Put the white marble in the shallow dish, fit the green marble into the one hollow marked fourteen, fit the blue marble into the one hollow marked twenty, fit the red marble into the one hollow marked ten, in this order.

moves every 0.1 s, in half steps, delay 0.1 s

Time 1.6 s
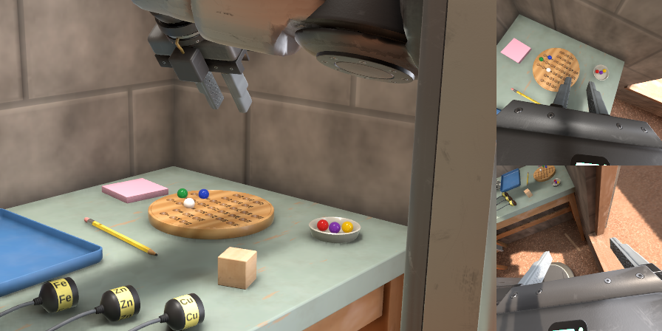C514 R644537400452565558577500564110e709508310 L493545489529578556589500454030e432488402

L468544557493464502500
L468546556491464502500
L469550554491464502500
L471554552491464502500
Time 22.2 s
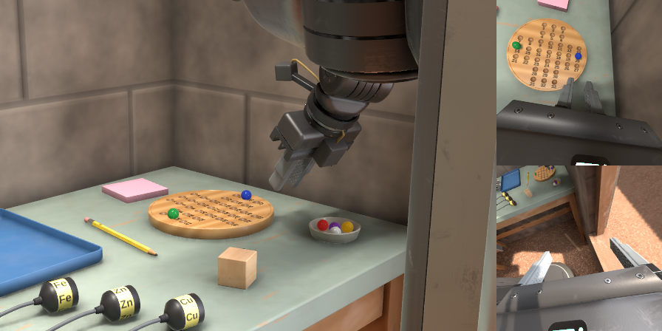C514 R644537400452565558577500564110e709508310 L512577512460579546577501564022e492495458

L542510451508474508500e619464512
L539512457507478506500e600486507
L527514468503486503500e565498503
L515512481499492502500e535502501
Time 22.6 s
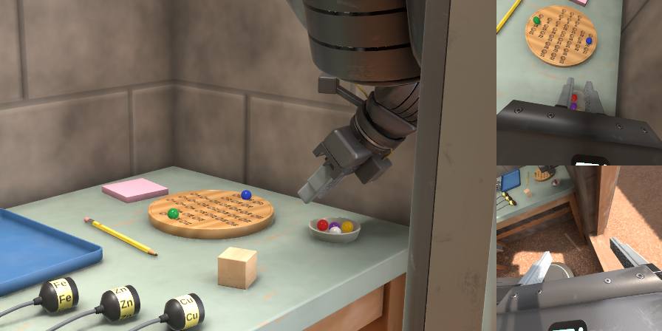C514 R644537400451565558577500564110e709508310 L521579502448574543563500578022e515487461

Le516502500
L502502499500500500500
L501500498
hold
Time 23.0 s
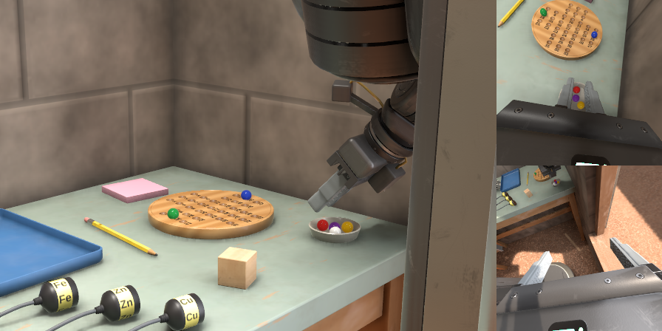C514 R644537401451565558577500564110e709508310 L523580500446573541560500580022e520487462

hold
hold
L502512499
L505522495
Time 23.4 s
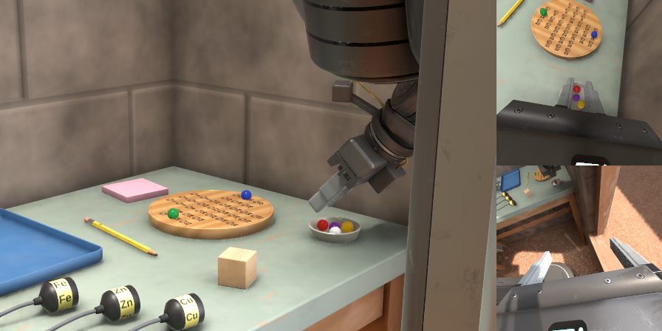C514 R644537400451565558577500564110e709508310 L523580500446573541560500580022e520487462

L505528495
L502526499
L500518500
L500510500
